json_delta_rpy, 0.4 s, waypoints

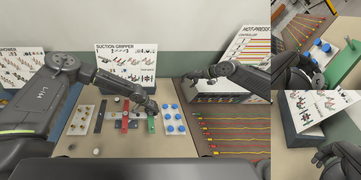R 508 -329 222, 0 0 -100, 77 64 0, 40, tips 13 13 105, 20 65 106, 5 65 105, -9 34 55, -18 33 50. L 359 -95 118, 1 2 -100, 17 99 2, 30, tips 14 -19 104, 20 -62 105, 4 -61 105, -8 -34 50, -18 -34 44. Base. Head 0 52. Camera 129 -2 649, 61 0 -79, 0 -100 0

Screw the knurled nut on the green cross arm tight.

{"right": {"position": {"x": 0.3, "y": 0.6, "z": -0.2}, "rotation": {"roll": -0.2, "pitch": -0.3, "yaw": 0.8}, "thumb": {"thumb_x": 0.1, "thumb_y": 0.0, "thumb_z": 0.0}, "index": {"index_x": 0.0, "index_y": 0.1, "index_z": 0.0}, "middle": {"middle_x": 0.0, "middle_y": 0.1, "middle_z": 0.0}, "ring": {"ring_x": -0.1, "ring_y": 0.2, "ring_z": 0.1}, "little": {"little_x": 0.2, "little_y": 0.0, "little_z": 0.2}}, "left": {"position": {"x": -2.1, "y": -0.5, "z": 1.0}, "rotation": {"roll": -0.9, "pitch": 0.7, "yaw": 48.0}, "grip": 0.34, "thumb": {"thumb_x": -1.5, "thumb_y": -2.9, "thumb_z": -0.5}, "index": {"index_x": -0.5, "index_y": 1.9, "index_z": -0.5}, "middle": {"middle_x": 0.1, "middle_y": 0.4, "middle_z": 0.0}, "ring": {"ring_x": 0.0, "ring_y": 0.0, "ring_z": 5.0}, "little": {"little_x": 0.5, "little_y": 1.0, "little_z": 4.5}}, "base": {"forward": -0.3, "left": -0.5, "turn_left": 0.0}, "head": {"pan": 0.1, "tilt": -0.1}}
